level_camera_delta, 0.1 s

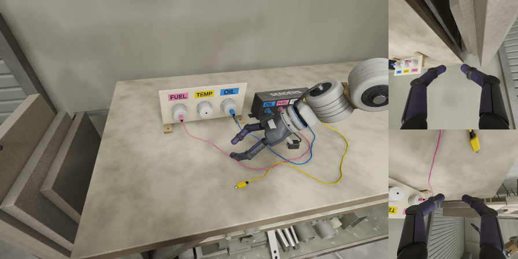R 114 370 359, -68 72 15, -20 1 -98, 35, tips 0 -26 146, 0 25 147. L -441 281 272, 12 65 75, -99 1 15, 29, tips 0 23 146, 0 -22 147. Base. Head -11 40. Camera 490, 0 65 76, 100 0 0

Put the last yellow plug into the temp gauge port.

R528516472499482498499t500500500i500500500 L500500500500500500501t500500500i500500499
